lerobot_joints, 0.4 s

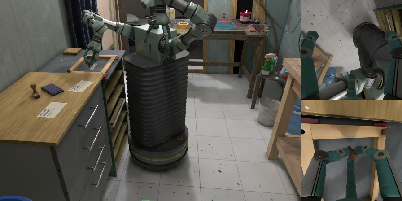R joints 117 34 -100 122 -127 101 -50, 487 -129 994, 45 -4 -89, 25 -95 17, 16, tips 0 -14 144, 16 6 145, -16 6 145. L joints 170 58 -122 104 -117 164 -76, 274 359 1210, 0 0 -100, 68 -74 0, 142, tips 0 82 147, 71 -41 147, -71 -41 147. Torso joints 265. Base. Camera 1113 1346 1599, -53 -68 -51, -78 62 -2
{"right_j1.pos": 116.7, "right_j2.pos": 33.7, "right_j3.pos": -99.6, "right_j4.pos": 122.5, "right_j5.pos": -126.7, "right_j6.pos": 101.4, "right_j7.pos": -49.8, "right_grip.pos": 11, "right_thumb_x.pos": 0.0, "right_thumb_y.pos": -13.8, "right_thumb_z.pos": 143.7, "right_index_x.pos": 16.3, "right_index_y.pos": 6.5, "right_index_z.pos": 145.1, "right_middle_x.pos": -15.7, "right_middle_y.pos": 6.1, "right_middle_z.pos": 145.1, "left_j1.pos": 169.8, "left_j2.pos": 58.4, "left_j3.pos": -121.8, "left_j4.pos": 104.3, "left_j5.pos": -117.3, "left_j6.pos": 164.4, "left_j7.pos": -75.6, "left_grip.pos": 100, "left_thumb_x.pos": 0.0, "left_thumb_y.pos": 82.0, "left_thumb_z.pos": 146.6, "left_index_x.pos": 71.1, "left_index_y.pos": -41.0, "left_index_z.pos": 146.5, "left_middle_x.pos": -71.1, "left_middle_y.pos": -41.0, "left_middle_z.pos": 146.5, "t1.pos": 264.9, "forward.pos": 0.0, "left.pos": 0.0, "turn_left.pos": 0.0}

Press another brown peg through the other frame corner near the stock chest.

{"right_j1.pos": 122.2, "right_j2.pos": 7.8, "right_j3.pos": -105.9, "right_j4.pos": 108.5, "right_j5.pos": -116.8, "right_j6.pos": 109.9, "right_j7.pos": -69.8, "right_grip.pos": 1, "right_thumb_x.pos": 0.0, "right_thumb_y.pos": -11.7, "right_thumb_z.pos": 142.7, "right_index_x.pos": 1.3, "right_index_y.pos": 4.5, "right_index_z.pos": 139.1, "right_middle_x.pos": -0.7, "right_middle_y.pos": 4.1, "right_middle_z.pos": 139.1, "left_j1.pos": 169.8, "left_j2.pos": 58.4, "left_j3.pos": -121.7, "left_j4.pos": 104.3, "left_j5.pos": -117.3, "left_j6.pos": 164.4, "left_j7.pos": -75.5, "left_grip.pos": 100, "left_thumb_x.pos": 0.0, "left_thumb_y.pos": 82.0, "left_thumb_z.pos": 146.6, "left_index_x.pos": 71.1, "left_index_y.pos": -41.0, "left_index_z.pos": 146.5, "left_middle_x.pos": -71.1, "left_middle_y.pos": -41.0, "left_middle_z.pos": 146.5, "t1.pos": 264.9, "forward.pos": 0.1, "left.pos": 0.0, "turn_left.pos": 0.0}
